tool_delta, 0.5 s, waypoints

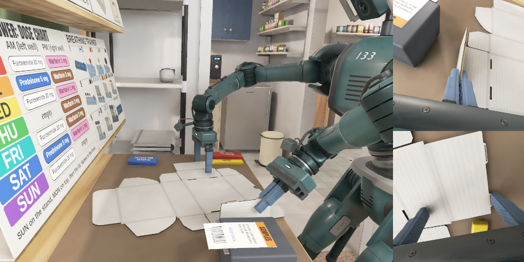R 33 364 987, 2 100 -3, -30 4 95, 108. L 153 325 620, -71 67 -21, -31 -4 95, 2. Base. Camera 387, 1 24 97, 100 -3 0

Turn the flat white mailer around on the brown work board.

R499489489502500499499 L500503501498500499498 B500500500
